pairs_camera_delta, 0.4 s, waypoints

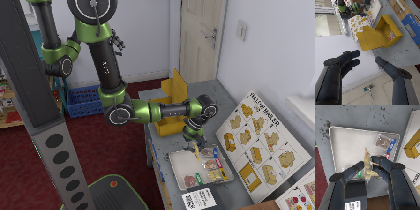R 170 193 1132, 20 71 67, 90 -41 16, 10, tips 0 -14 144, 12 15 146, -12 12 147. L -197 -289 1345, 81 58 -9, -27 49 83, 34, tips 0 26 145, 12 -25 147, -12 -25 147. Base. Camera 977, -3 -77 -63

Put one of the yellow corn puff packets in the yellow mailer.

R: position x=-16 y=-36 z=+19 rotation rx=+0.1 ry=+0.6 rz=+0.3 grip=-10 thumb thumb_x=+0 thumb_y=+14 thumb_z=-6 index index_x=+0 index_y=-11 index_z=-4 middle middle_x=+0 middle_y=-13 middle_z=-6 | L: position x=-1 y=+0 z=+0 rotation rx=+0.3 ry=+0.1 rz=+0.3 grip=+1 thumb thumb_x=+0 thumb_y=+0 thumb_z=+0 index index_x=+0 index_y=+1 index_z=+0 middle middle_x=+0 middle_y=+2 middle_z=-1 | base forward=+0 left=-1 turn_left=+0.0
